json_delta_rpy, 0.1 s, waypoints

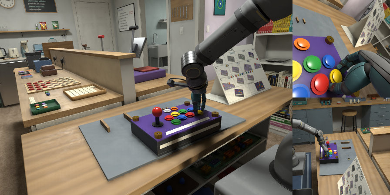R 405 9 79, 0 0 -100, 43 -90 0, 34, tips 13 15 105, 20 62 106, 5 62 105. Base. Camera -61 498 358, 82 -47 -31, -51 -86 -6

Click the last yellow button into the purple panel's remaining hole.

{"arm": {"position": {"x": -0.2, "y": 0.2, "z": 0.9}, "rotation": {"roll": 0.0, "pitch": 0.0, "yaw": 0.2}, "grip": 0.47, "thumb": {"thumb_x": 0.0, "thumb_y": -0.5, "thumb_z": 0.0}, "index": {"index_x": 0.0, "index_y": 2.3, "index_z": 0.0}, "middle": {"middle_x": 0.0, "middle_y": 0.4, "middle_z": 0.0}}, "base": {"forward": 0.6, "left": 0.1, "turn_left": 0.0}}
